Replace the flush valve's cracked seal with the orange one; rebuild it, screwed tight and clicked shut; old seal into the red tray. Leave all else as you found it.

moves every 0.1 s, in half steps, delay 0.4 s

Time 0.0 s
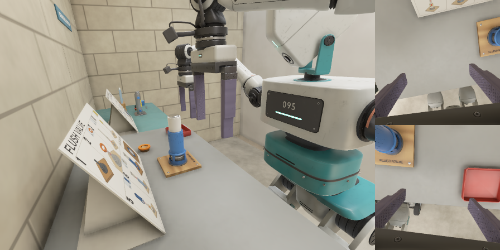C519 R496557453500600500468500595128e549494506 L512537352500600500468500595128e573484311

hold
R500496500 L500496500
R500486500e500486500 L500486500e500486500
R500470500e500470500 L500472500e500470500
R500458500e500460500 L500458500e500460500
R500450500e502456499 L500450500e499458503
R500452500e502456499 L500450500e499458503
R500458500e500458500 L500458500e500458500
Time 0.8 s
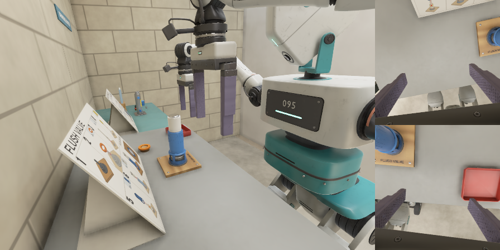C519 R496554453500600500468500595128e549493506 L512535352500600500468500595128e573482311

R500458500e500458500 L500458500e500458500
R500458500e500458500 L500458500e500458500
R500460500e500458500 L500460500e500458500
R500460500e500458500 L500462500e500458500
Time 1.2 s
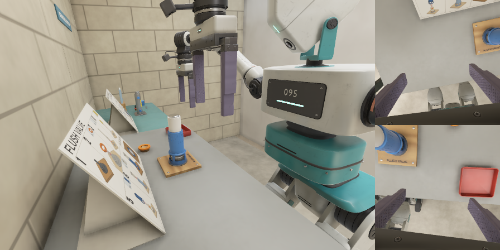C519 R496544453500600500468500595128e549483506 L512524352500600500468500595128e573473312

R500460500e500460500 L500460500e500460500
R500460500e500460500 L500460500e500460500
R500462500e500460500 L500460500e500460500
R500468500e498462501 L500468500e501460497
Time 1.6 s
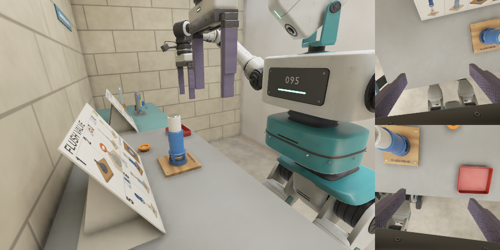C519 R496535453500600500468500595128e549474506 L512515352500600500468500595128e573464312

R500478500e498470504 L500480500e499468496
L500492500
hold
hold
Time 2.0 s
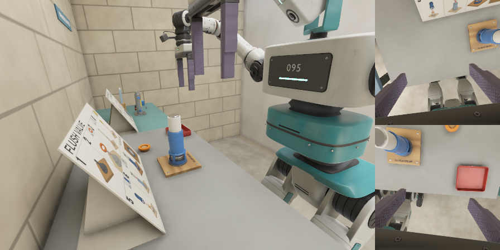C519 R496526453500600500468500595128e549465506 L512506352500600500468500595128e573455312

R500498500
hold
B500500502
B500500511
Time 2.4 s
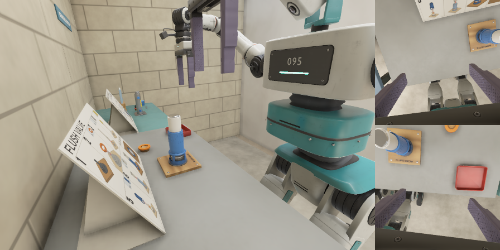C519 R496525453500600500468500595128e549461506 L512505352500600500468500595128e573451311

B500500526
L501500497 B500500541
R499500496 B500500554
L501500497 B500500563
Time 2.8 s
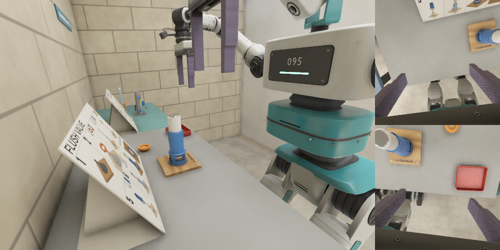C519 R496524452500600500467500595128e549461506 L512505352500600500467500595128e573451311

B500500568
B500500569
B500500566
B500500559
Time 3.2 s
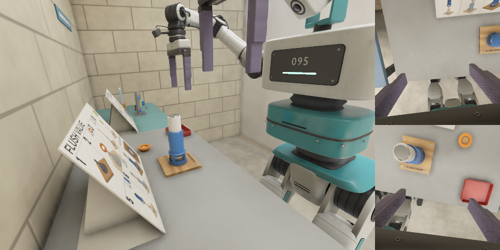C519 R490525436500600500455500589128e537461498 L519505339500600500455500589128e583451307

B500500548
B500500534
B500500518
R499500503
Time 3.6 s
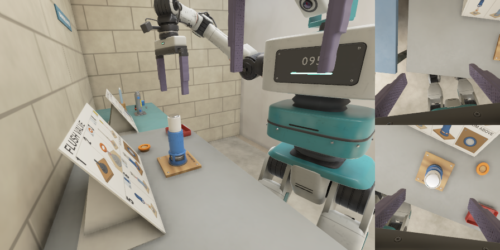C519 R485524410500600500438500578128e518461480 L534505321500600500438500578128e603451303

L498500504
R499500503
L500500500
hold
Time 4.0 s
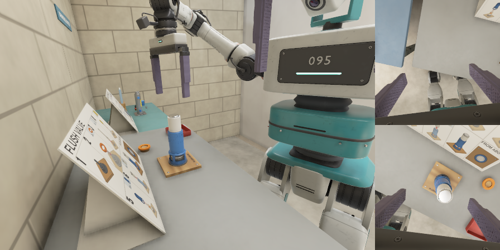C519 R485524399500600500431500572128e510461469 L541505314500600500431500572128e614451303

hold
hold
R500494500500540500500
R500490500500582500500
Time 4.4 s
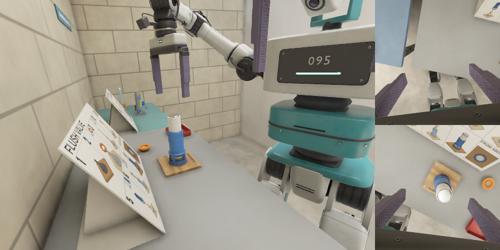C519 R485524399500600500431500572128e510461470 L541505315500600500431500572128e614451303

R499490503500596500500
R501492504500596500500
R501496504500596500500
R499500506500596500500e515486497
R499502506500596500500e503500505
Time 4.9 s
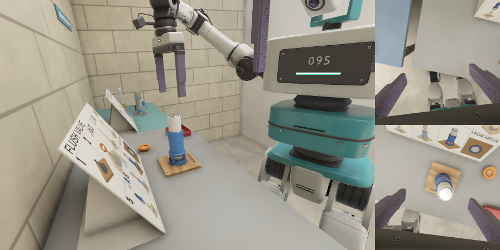C519 R484523399500600500456500590128e512459469 L541505315500600500431500572128e614451303

R498506508500596500500e503500505
R499510510500594500500e504500507
R499512510500594500500e505500508
R499514510500596500500e502506511
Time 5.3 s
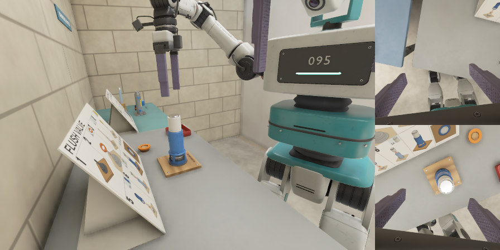C519 R485522400500600500528500596128e516454468 L541505315500600500431500572128e614451303

R499514510500596500500e506500506
R501514509500596500500e504502507
R501514509500596500500e503502505
R500516507500596500500e502504506
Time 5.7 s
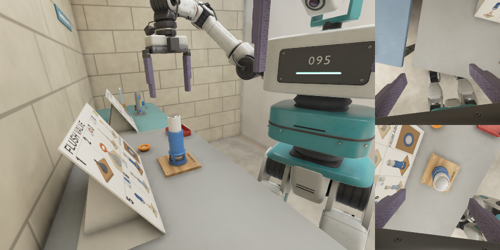C519 R484524402500600500584500554128e517454470 L541505315500600500431500572128e614451303

R500516507500596500500e499504506
R499516506500596500500e502500503
R499516506501596502500e503498501
R501516504501596502500e501500502
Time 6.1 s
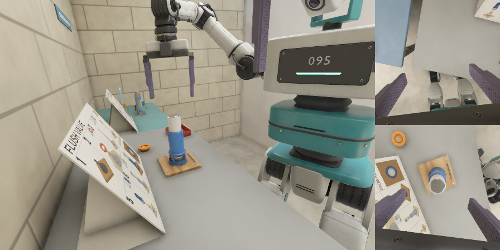C519 R484528404500600500599500483128e518454471 L541505315500600500431500572128e614451303

R499518503500596500500e498504504
R499518503500596500500e497504502
R499520503500596500500e501498497
R501520502500596500500e497502499
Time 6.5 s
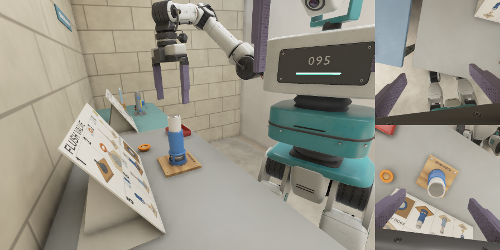C519 R484531406500600500562500421128e518455472 L541505315500600500431500572128e614451303

R501518502500588500500e501496497
R500510500500554500500e504492495
R500502500500520500500
hold
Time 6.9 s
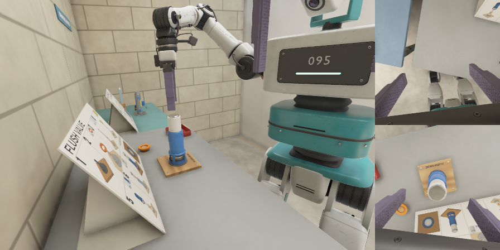C519 R484535406500600500493500400128e518455472 L541505315500600500431500572128e614451303

R500500500
R500504500500500500460
R502524499500510500460
R502546499500522500460e484512498
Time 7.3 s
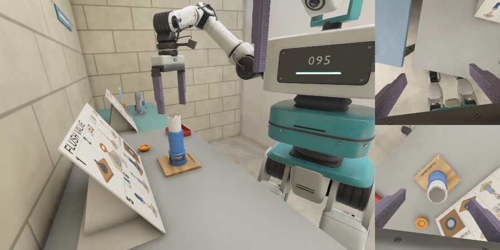C519 R484538407500600500452500412128e518454471 L541505315500600500431500572128e614451303

R499560498500530500500e476522499
R499566498500534500464e477516494
R500566500501536502500
R502568499498536501500
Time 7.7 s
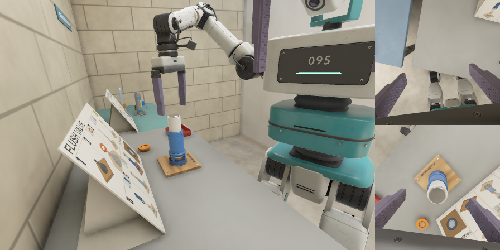C519 R484540406500600500449500414128e518454471 L541505315500600500431500572128e614451303

R500568500498536501500
R498566501500534500500
R500560500500532500500
R502552499498528501500e477514484
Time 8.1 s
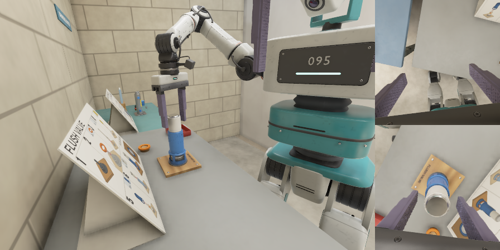C519 R484554406500600501429501430079e513457468 L541505315500600500431500572128e614451303

R500532500498516501500e483514497
Re494506499
hold
R500498500500500500460
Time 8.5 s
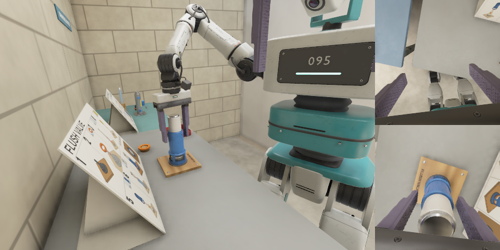C519 R484569406501600500413501451079e509457462 L541505315500600500431500572128e614451303

R501498502500500500460
R500500500500500500460
hold
R500500500500500500460
